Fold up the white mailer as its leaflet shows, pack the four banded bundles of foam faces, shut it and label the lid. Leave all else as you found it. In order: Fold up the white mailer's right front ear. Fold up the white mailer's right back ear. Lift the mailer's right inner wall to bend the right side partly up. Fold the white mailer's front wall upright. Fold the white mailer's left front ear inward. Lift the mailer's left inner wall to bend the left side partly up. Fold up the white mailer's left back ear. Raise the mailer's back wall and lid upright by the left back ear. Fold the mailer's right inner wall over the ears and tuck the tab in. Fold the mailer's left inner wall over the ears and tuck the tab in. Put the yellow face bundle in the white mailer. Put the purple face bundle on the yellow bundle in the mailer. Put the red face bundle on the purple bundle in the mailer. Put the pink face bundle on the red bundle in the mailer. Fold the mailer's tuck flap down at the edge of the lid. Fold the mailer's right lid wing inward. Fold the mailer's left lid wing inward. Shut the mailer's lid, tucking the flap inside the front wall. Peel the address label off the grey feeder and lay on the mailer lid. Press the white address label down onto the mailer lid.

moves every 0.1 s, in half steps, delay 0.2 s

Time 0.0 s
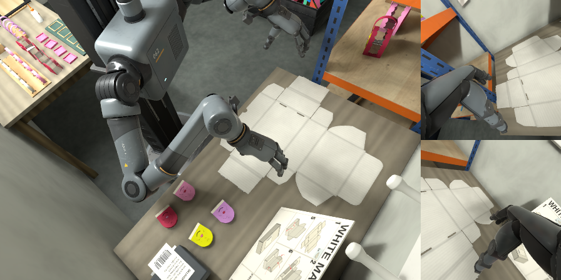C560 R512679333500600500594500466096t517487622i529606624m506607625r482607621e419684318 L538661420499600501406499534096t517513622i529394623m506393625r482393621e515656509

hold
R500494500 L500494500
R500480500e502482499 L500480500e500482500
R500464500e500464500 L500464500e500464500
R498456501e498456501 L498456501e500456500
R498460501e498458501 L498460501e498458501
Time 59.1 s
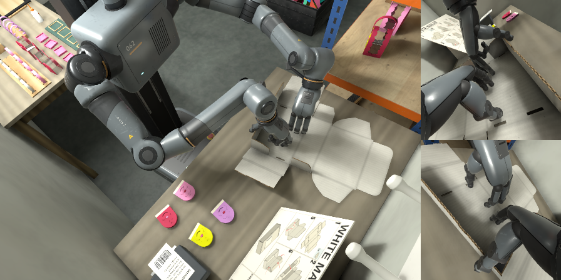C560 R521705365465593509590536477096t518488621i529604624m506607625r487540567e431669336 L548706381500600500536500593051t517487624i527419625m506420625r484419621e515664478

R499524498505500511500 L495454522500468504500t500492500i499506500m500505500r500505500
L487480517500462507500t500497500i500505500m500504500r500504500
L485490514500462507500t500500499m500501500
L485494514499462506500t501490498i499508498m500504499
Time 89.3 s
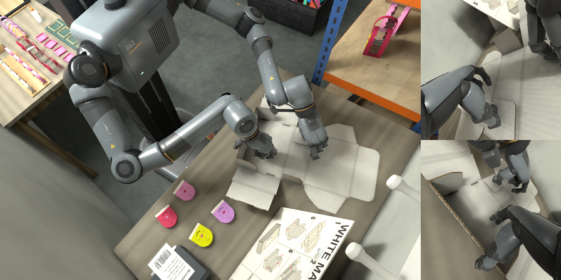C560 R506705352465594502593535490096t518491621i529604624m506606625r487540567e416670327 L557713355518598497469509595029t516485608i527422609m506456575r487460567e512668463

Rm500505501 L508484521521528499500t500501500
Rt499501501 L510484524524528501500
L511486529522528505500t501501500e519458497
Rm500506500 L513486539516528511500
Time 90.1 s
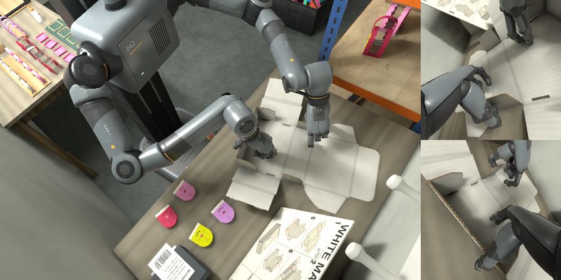C560 R506705352465594502593535490096t517490622i529604624m506606625r487540567e416670327 L559708368515598514505485599031t518486608i527422609m506456575r487460567e519655465

L509500514503506508500
hold
Rm500507500
L503504498501500502500
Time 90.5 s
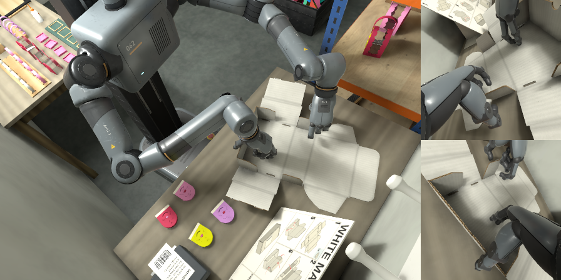C560 R506705352465594502593535490096t517490622i529604624m506606625r487540567e416670327 L561706373507599515514484598030t518485608i527422609m506456575r487460567e519653465

hold
hold
Rm500507499
hold
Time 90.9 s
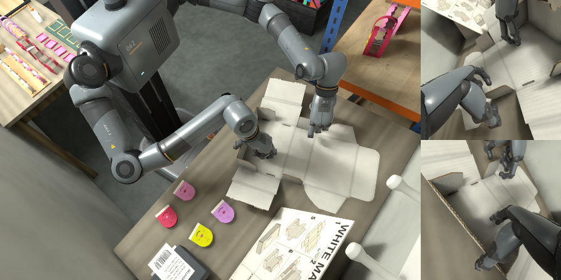C560 R506705352465594502593535490096t517490622i529604624m506607624r487540567e416670327 L561706373506599516515483598030t518485608i527422609m506456575r487460567e519653465

L503506498
Rm500507500
hold
hold
Rm500508500
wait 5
Rt500502500
hold
Rt500501500
hold
hold
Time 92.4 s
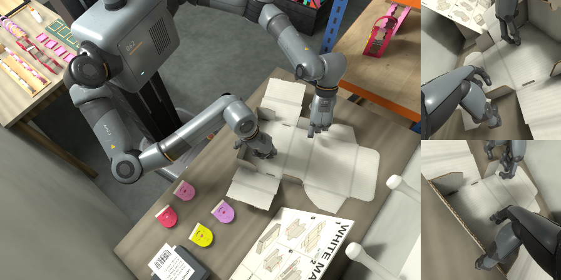C560 R506705352465593502593535490096t517491622i529604624m506607624r487540567e416670327 L560706373506599516515483598030t518485608i527422609m506456575r487460567e519653465

Rm500509500
hold
hold
hold
hold
hold
hold
hold
Rm500510499
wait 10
Rm500511498
hold
hold
hold
hold
R497528502506498513500t499506502i500498501m500505500 Lt500498499i500502500
R498528501505496516500t499505502i500499501m500506500 Lt500495499i500505500
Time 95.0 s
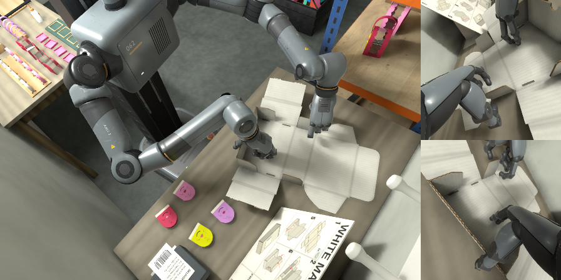C560 R506705352465594502593535490096t518491622i529604624m506607624r487540567e416670327 L560706374506599516515483598030t518485608i527422609m506456575r487460567e519653465

R500530500506496517500t499505501m500505500
R498530501 L504504500t500495500i500505500
R497530502506496513500t500503500m500506500 Li500505500
Li500505500
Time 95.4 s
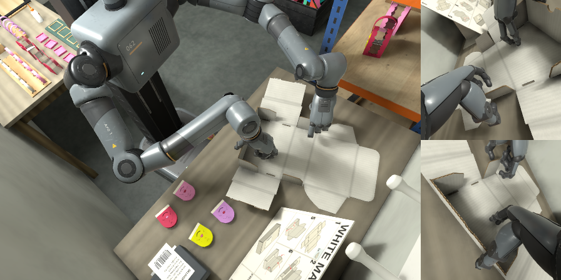C560 R507705352462593502592538491095t517492623i529602625m506605624r487540567e418669327 L560706373506599516515483598024t518482607i526426609m506456575r487460567e519653465

Lt500498500i500505500
Lt499498500i499505500
Lt499497500i499505500
Rm500507501 Lt500497500i500505500
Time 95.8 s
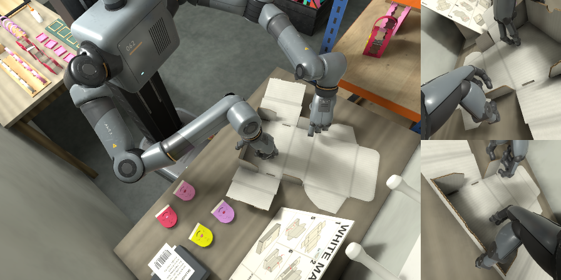C560 R507705352462592502592538492093t518493622i529602625m506604624r487540567e418669327 L561706374506599516515483598017t518478608i526432609m506456575r487460567e519653465

Lt500496500i499505500
Lt500496500i499505500
Lt500496500i500505500
Rt499502501 Lt500496500i500505500
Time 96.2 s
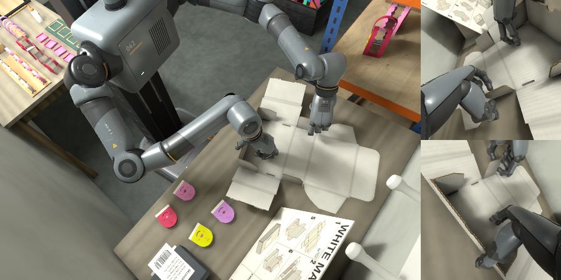C560 R507705352462593502592538492093t518493622i529602625m506603624r487540567e418669327 L561706374506599516515483598010t517474608i525439609m506456575r487460567e519653465

Lt500497500i499505500
Lt500497500i500505500
Lt500496500i500505500
L501502497t500496500i500504500
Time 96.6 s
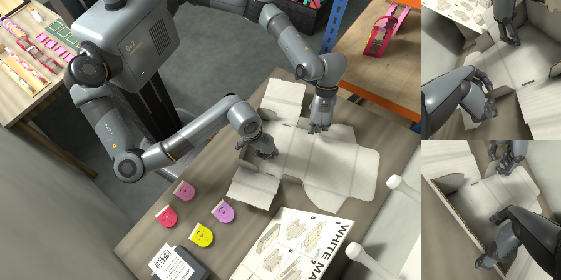C560 R507705352462593502592538492094t517492622i529602625m506603624r487540567e418669327 L561706374506599516515483598003t517470608i525444609m506456575r487460567e519653465

Rt499504501 L492496498500502496500t500495500
L483490499497504488500t500500499
Rm500508500 L478488502493506478500t501494496i499507495m500500498r500500499
L477490505491506470500t502487493i499512491m500500497r500500497
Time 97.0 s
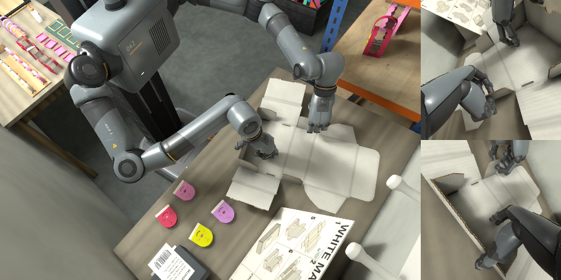C560 R507705352462593502592538492095t517491622i529602625m506603625r487540567e418669327 L559705373509598515515483597000t517466608i524448610m506456575r487460567e520653466

L478494507489506467500
L481496507488506465500t503486493i499513491m500500497r500500497
L482496509488508465500t503485492i499515489m500500497r500500497
L479496508490508466500t504484491i499516487m500500497r500500497
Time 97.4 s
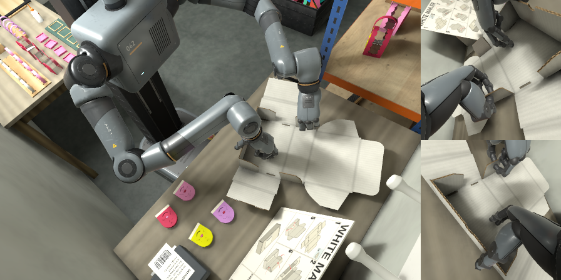C560 R507705352462593502592538493095t517491622i529602625m506603624r487540567e418669327 L555702374532595507516487598000t517464607i524449609m506456572r487460564e519655477

L479498508490506466500m500500497r500500497
L479500508490506466500t504483491i499518486m500500497r500500497
Rm500509500 L480504510490506466500m500500497
L479506508489506464500m500500497r500499497
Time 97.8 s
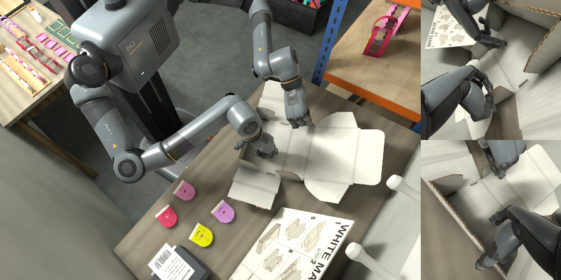C560 R507705352462593502592538494095t516491622i529602625m506603624r487540567e418669327 L551701375552585499518490598000t517463607i524449609m506456569r487460561e517659486

L479510508489508464500
L479512511492508465500t504483490m500499498
Rt501504500 L474520514495506470500m500499498r500499499
L469528515498502478500
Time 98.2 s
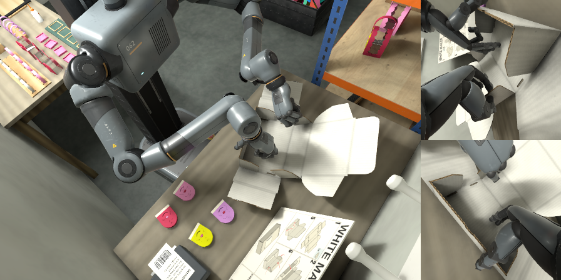C560 R507705352462593502592538494095t516491622i529602625m506603624r487540567e418669327 L547700377574566488522494597000t517464607i524449609m506456565r487459557e512665493

L472534513500500488500
Rt501503501 L480538510503500493500e483516511
R493530497 L488538507
L496536505
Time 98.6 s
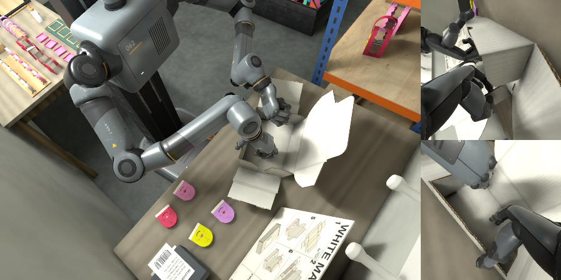C560 R507705352462593502592538494092t517494622i529602625m506603624r487540567e418669327 L540702379583553484522495597000t516464607i524449610m506455563r487458557e505672498

Rt501503501m500509500 L504528502
R494530499
L510522501t504483491i499519483r500499500
Rt501503501 L510522501
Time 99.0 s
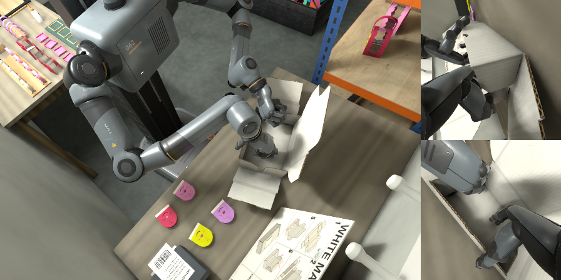C560 R507705352462593502592538494093t517493623i529602625m506604624r487540567e418669327 L538704380584552484523494597000t516464607i524449610m506455563r487458557e503674499

hold
Rt502503501
hold
Rt501503501
Rt501502500
hold
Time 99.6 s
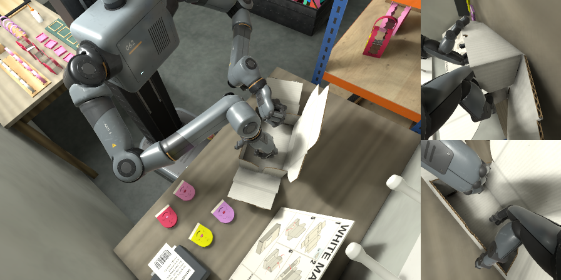C560 R507705352462593502592538494094t518492623i529602625m506604624r487540567e418669327 L538704380584552484523494597000t517464607i524449610m506455563r486457557e503674499

Rm500507501
Rt500503501
hold
R494530499
Lt504483492i499520482
hold
Rm500507500
Rt500502501 L510522501504500500500
Rt500502500 L508524502502498496500
L506526501501498494500
L504526502502500492500
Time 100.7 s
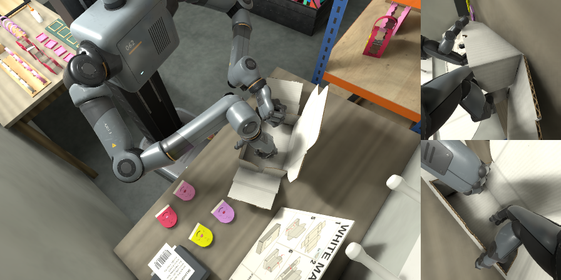C560 R507705352462593502592538494095t517492623i529602625m506604625r487540567e418669327 L538704381584551483523494597000t517464607i524449610m506455563r486457557e503674499

Rt500503501 L504526502502500492500
L506526501502498492500
L506524501500498493500
Rm500507499 L506524501501500494500
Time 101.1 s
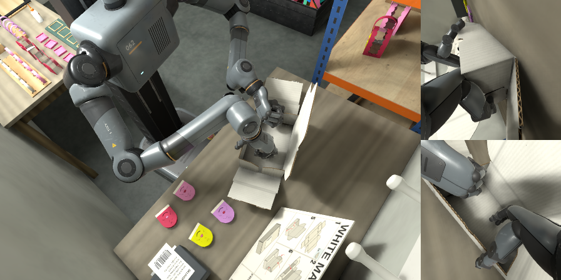C560 R507705352462593502592538494093t517493623i529602625m506604625r487540567e418669327 L536705381588545482522495597000t517464607i524449610m506455563r486457557e500677500

Rt500503500 L506524501504500495500
hold
Rm500506500 Lt504482490i499518485
hold
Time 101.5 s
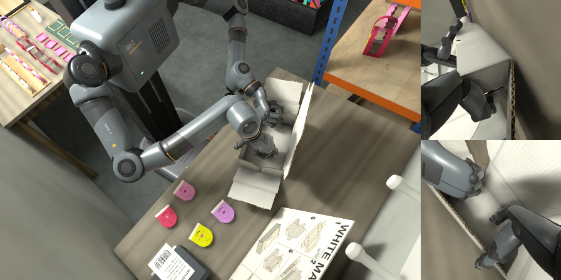C560 R507705352462592502592538494094t517492622i529602625m506604624r487540567e418669327 L536706381589542482522495598000t517464607i524449610m506455563r486457557e498679500

Rm500506501
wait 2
Rm500506501
hold
Rm500506501
L506522501501500494500
L506522501500500493500
L504522502501500490500
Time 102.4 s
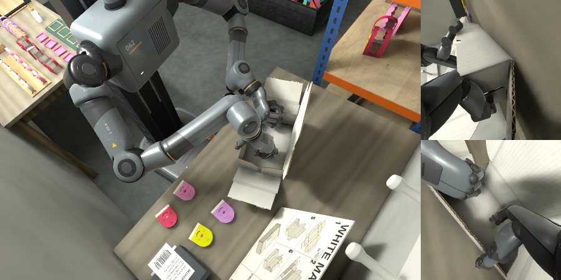C560 R507705352462593502592538494093t517493622i529602625m506604624r487540567e418669327 L536706381589543482522495597000t517464607i524449610m506455563r486457557e499679500

L502524503500500488500
L502524503
hold
hold
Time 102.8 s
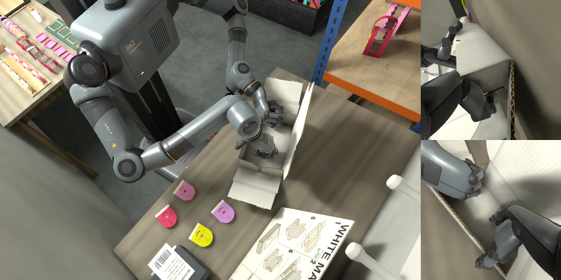C560 R507705352462593502592538494093t517493622i529602625m506603624r487540567e418669327 L536706381589541482522495598000t517464607i524449610m506455563r486457557e498679501

hold
L502524503500500488500
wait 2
Rt499503501
Rt499506502i500500499m500503501
R490524499501502506500t499501501i500504499m500509501 Lt504481489i499519483
R487516501498502497500t499500500i501505498m500511500 L502526503499498487500
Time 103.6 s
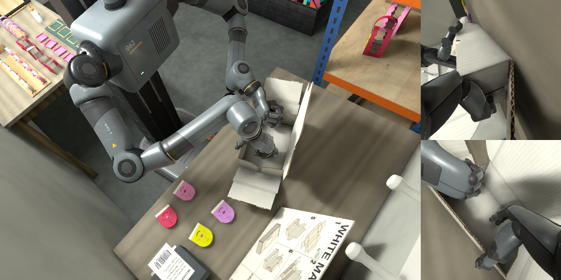C560 R507705352462593502592538494094t517492622i529602625m506604624r487540567e418669327 L536706381589541482522495598000t517464607i524449610m506455563r486457557e498679501

R481500503494500487500 L502528503498498485500i499520483
R479480504491500478500t500499500m500509499e453502482 L502528503499500487500
R480450503489500471500t500496500m500501500
R482426502489500467500t500496500m500495500
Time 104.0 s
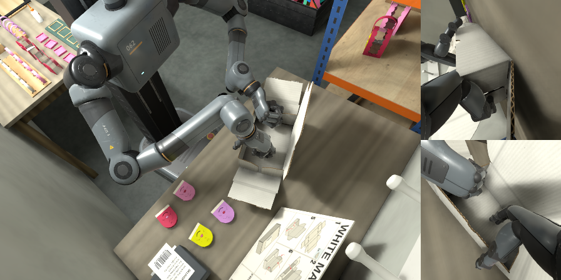C560 R505705353469595499595531492096t517492622i529602625m506611625r487540567e413671326 L536706381589541482521496598000t517464607i524449610m506455563r486457557e498680501

R482424486494492468500t501497500m500493500
R482434460501484471500
R489458460503484482500t500499500
R497486480
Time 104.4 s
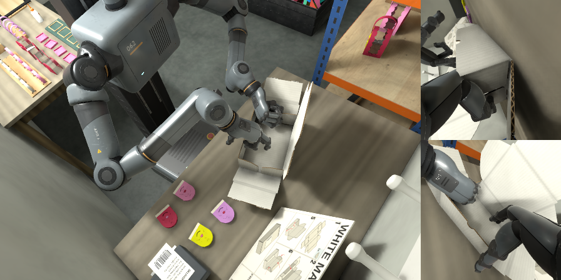C560 R501691352493599492600507493096t517488622i529602625m506609625r487540567e402669322 L536706381589541482522495597000t517464607i524449610m506455563r486457557e498679501

R502500496
hold
hold
hold
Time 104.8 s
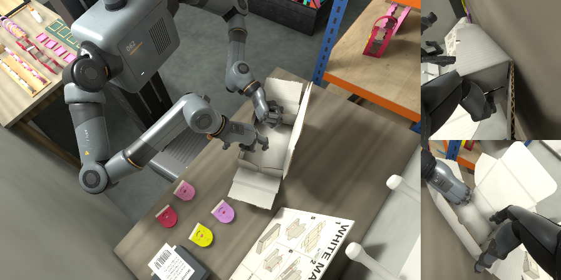C560 R500685347502600493600498500096t517487622i529602625m506607625r487540567e395667319 L536706381589541482522495597000t517464607i524449610m506455563r486457557e498679501

R497494462507486496500t500504502i500501500m500498500
R491486425512472493500t500510502i499494500m500492500
R485484405516466492500t500513502i499490500m500488500
R487482404516466492500t500511501i499489500m500488500
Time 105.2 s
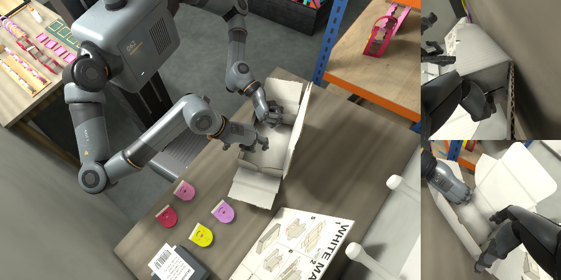C560 R500685344503600495600497504096t517488622i529602625m506607625r487540567e393667319 L536706381589541482522496597000t517464607i524449610m506455563r486457557e498679501

R491482407515466490500t500511500i499491499m500488500
R491484411515466490500t500509500i499490500m500488500
R489484408516466492500t500510500i499489500m500488500
R490484409516466492500t500511500i499488500m500488500
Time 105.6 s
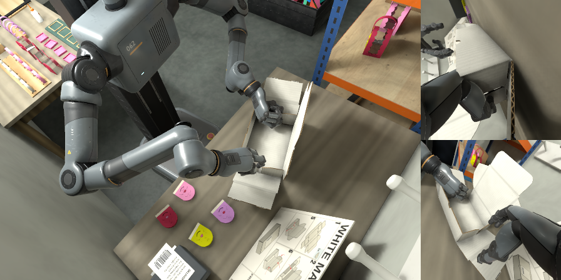C560 R497681325509599507595489528072t517503624i527590625m506593625r487540567e385661316 L536706381589541482522495597000t517464607i524449611m506455563r486457557e498679501

R493484410515464490500t500509500i499489500m500488500
R492486413514466491500t500509500i499488500m500488500
R494488426512472493500t500509500i499494500m500489500
R494492442508478495500t500509500i500495500m500495500
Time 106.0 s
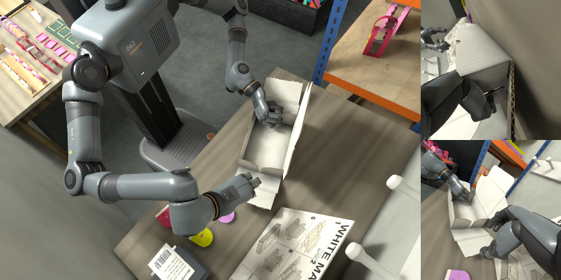C560 R495677308512597520586480547049t517513624i526577625m506580625r487540567e392658315 L536706381589541482522495597000t517464607i524449611m506455563r486457557e498679501

R498496459506484499500t500502499i500496499m500498499
R499498472504490500500t501511497i499492498m500493498r500500498
R500500486t500502500i500499500m500499500r500499500
Rt500509498i500497499m500496499r500500499
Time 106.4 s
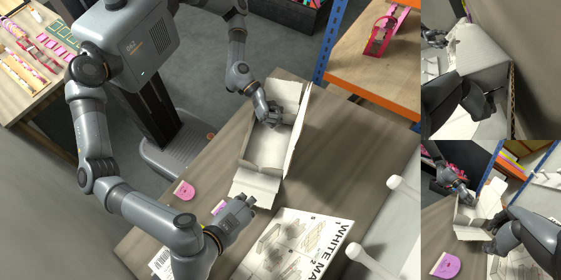C560 R493674294512594531573471561028t517524624i525568625m506568625r487540567e404653314 L536706381589541482522495597000t517464607i524449611m506455563r486457557e498679501

Rt499497501i500503501m500503501r500500501
Rt500498501
R503506498i500503501m500502501
R502524496499504503500
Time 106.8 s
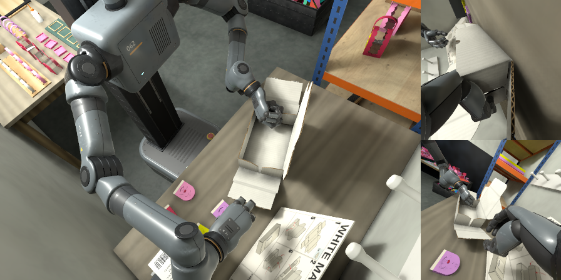C560 R493673292511594532572470563020t517529623i525565624m506566624r487540566e406651314 L536706381589541482522495597000t517464607i524449611m506455563r486457557e498679501

R502546496499508503500
R499568494500512504500
R500582493499514506500
R500590493500516507500
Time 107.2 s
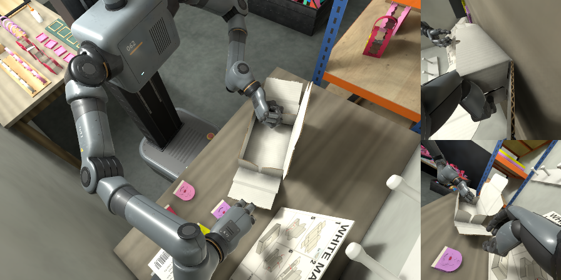C560 R493680291511594531575471560024t517526624i525567625m506567625r487540567e405653314 L536706381589541482522495597000t517464607i524449611m506455563r486457557e498679501

R500586493500516507500
R500574493499514506500
R502554499498510504500
R509518518498502501500
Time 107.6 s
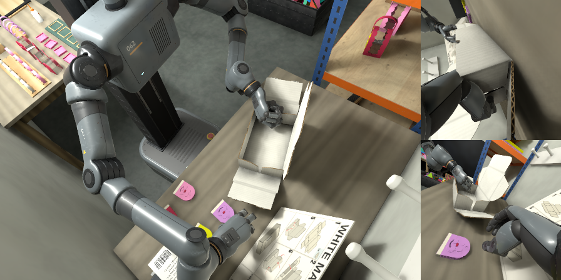C560 R492698290510595530582475551024t517526624i525567625m506567625r487540567e402660317 L536706381589541482522495597000t517464607i524449611m506455563r486457557e498679501

R518482540501496497500
R522462550501492497500e490500499
R522458550502488496500e496494498
R523458547501486494500
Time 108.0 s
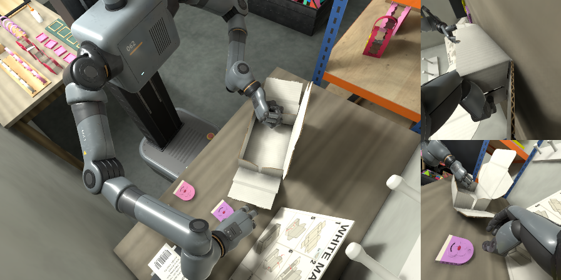C560 R494700294511595529583475550024t517526624i525567625m506567625r487540567e400664318 L536706381589541482522495597000t517464607i524449611m506455563r486457557e498679501

R524464553502486496500
R527476561502484496500i500505501
R527490566501482494500i501506501 L506526506
R527502566501482494500
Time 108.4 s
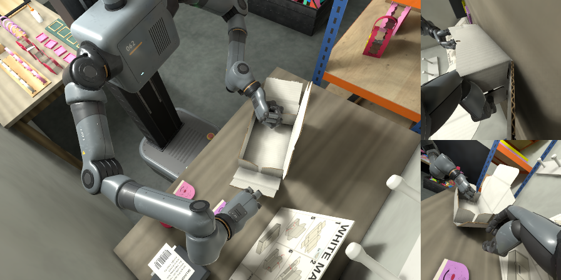C560 R498689306512594532577471557022t517526624i525564624m506567625r487540567e400662317 L535706381589541482522495597000t517464607i524449611m506455563r486457557e498679501

R529510565501484494500i500503501
R530512564503484493500i500502500
R529510562500482493500
R528510560497478492500
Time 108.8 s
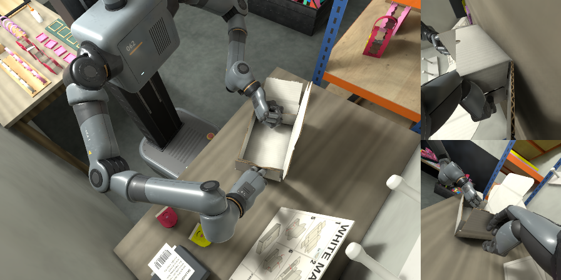C560 R503689320512593534568467566025t517526624i525569625m506567625r487540567e403665319 L536706381589541482522495597000t517464607i524449611m506455563r486457557e498679501

R528512556495472492500i500501500
R523518544490470492500 L505526504
R518524533482470495500i500502501
R516532525475472502500
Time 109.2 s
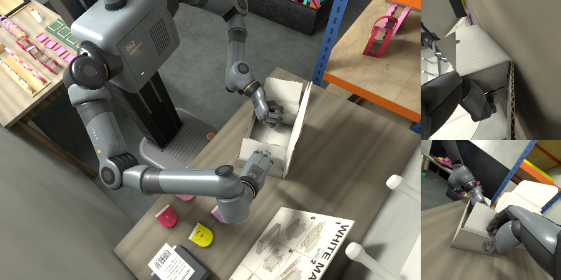C560 R509690332512593534553465578023t517526624i525565623m506567625r487540567e410667322 L536706381589541482522495598000t517464607i524449611m506455563r486457557e498679501

R513534518471476506500i500505501m500503501
R508540509475486506500i500501501m500506503
R504542502484494505500i500499500
R501538497m500502502
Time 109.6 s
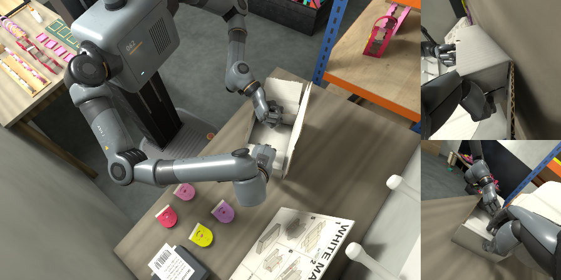C560 R511695337507598518537481591025t517526624i526569625m506566623r487540567e418665324 L536706381589541482522496598000t517464607i524449611m506455563r486457557e498679501

R501530494497500502500
Rt500501499m500499500
Ri500498499
Rm500498499
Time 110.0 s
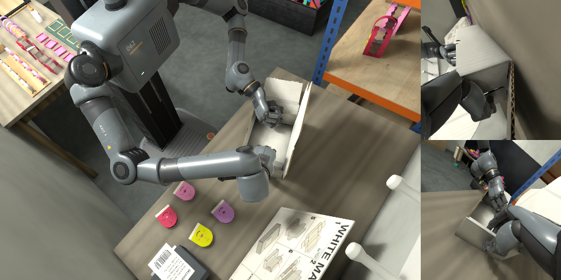C560 R511701337505599513535486593027t517526624i525568625m506570626r487540567e419666325 L536706381589541482522495598000t517464607i524449611m506455563r486457557e498679501

hold
R500508496498502501500t500503500m500497499
R497510495488504496500t501513497i499493499m500492497r500500498e479500489
R495512496476504489500t502525492i499488497m500486495r500500497
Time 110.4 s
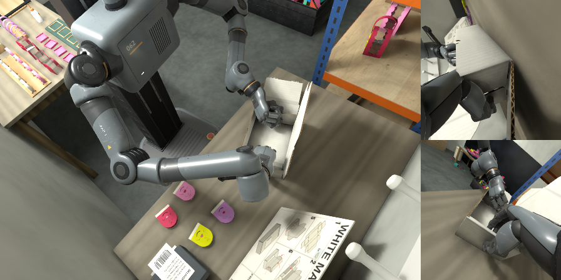C560 R511701337505599513535486593026t517526623i525568624m506569625r487540567e418666325 L536706381589541482522495598000t517464607i524449611m506455563r486457557e498679501

R494514499472504485500t504531487i499484495m500483493
R496514500472504482500r500500497
R496518500472504485500t504528488i499486495m500486494r500500497
R496520500472504485500
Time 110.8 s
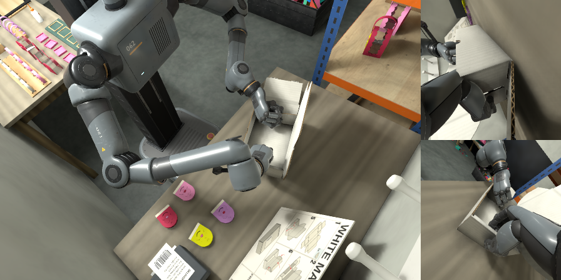C560 R511702336513599499537496593015t516532622i525563623m506564623r487540564e412667323 L535706381589541482522495597000t517464607i524449611m506455563r486457557e498679501

R494524499472506485500i499487496r500500497
R494528494473506486500t506530487i499488497m500487495
R495528492481504493500
R496526486490502499500t506531487r500501498
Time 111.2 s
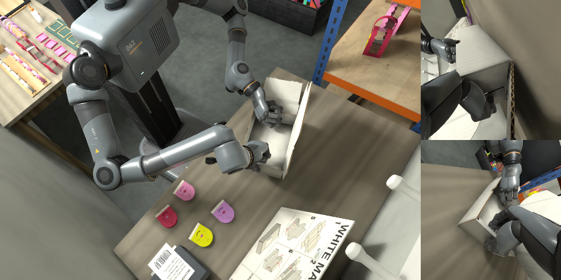C560 R510702337527593477540510591015t515531623i525562622m506563623r487540560e405669322 L535706381589541482522496598000t517464607i524449611m506455563r486457557e498679500

hold
hold
Ri499487496m500486494r500501498
hold
R499526484
